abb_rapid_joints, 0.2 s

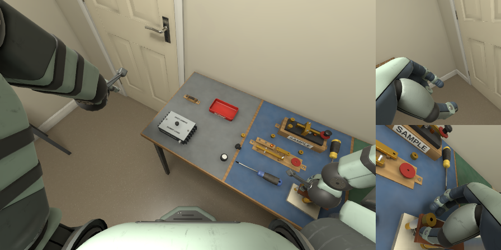R joints 123 49 -17 133 25 57 23, 261 -450 84, 0 0 -100, 49 -87 0, 28, tips 12 19 105, 20 59 106, 5 59 106, -8 34 55. L joints 151 -7 -1 127 20 27 70, 540 261 330, 53 -19 -83, -56 -81 -18, 18, tips 13 -18 105, 13 -61 106, 6 -37 62, -9 -34 55. Torso joints 830. Base. Head 0 58. Camera 123 -2 747, 53 0 -85, 0 -100 0
T_ROB_R: MoveAbsJ [123.5,49.4,-16.8,133.5,24.7,57.5,23.3], vmax, fine, tool0;
T_ROB_R: g_MoveTo 27.9;
T_ROB_R: Set_thumb [12.3,18.7,104.5];
T_ROB_R: Set_index [19.7,58.9,105.8];
T_ROB_R: Set_middle [5.1,59.4,105.6];
T_ROB_R: Set_ring [-8.4,34.1,54.8];
T_ROB_L: MoveAbsJ [150.9,-6.6,-0.6,127.3,20.3,26.6,69.7], vmax, fine, tool0;
T_ROB_L: g_MoveTo 17.9;
T_ROB_L: Set_thumb [12.8,-18.3,104.5];
T_ROB_L: Set_index [12.6,-60.6,105.5];
T_ROB_L: Set_middle [5.5,-36.9,61.9];
T_ROB_L: Set_ring [-8.5,-33.9,55.3];
Set_torso [830.3];
Set_base [0.0,0.0,0.0];
Set_head [0.0,58.1];

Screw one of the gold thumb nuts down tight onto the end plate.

T_ROB_R: MoveAbsJ [129.5,53.7,-31.0,133.5,-6.1,57.9,-13.3], vmax, fine, tool0;
T_ROB_R: g_MoveTo 28.3;
T_ROB_R: Set_thumb [12.3,18.6,104.5];
T_ROB_R: Set_index [19.7,58.2,105.7];
T_ROB_R: Set_middle [5.0,59.2,105.6];
T_ROB_R: Set_ring [-8.4,33.8,54.5];
T_ROB_L: MoveAbsJ [151.0,-6.6,-0.6,127.3,20.3,26.5,69.7], vmax, fine, tool0;
T_ROB_L: g_MoveTo 18.0;
T_ROB_L: Set_thumb [12.6,-18.5,104.7];
T_ROB_L: Set_index [12.3,-61.1,105.4];
T_ROB_L: Set_middle [5.5,-37.0,62.1];
T_ROB_L: Set_ring [-8.5,-33.9,55.4];
Set_head [-0.1,57.9];
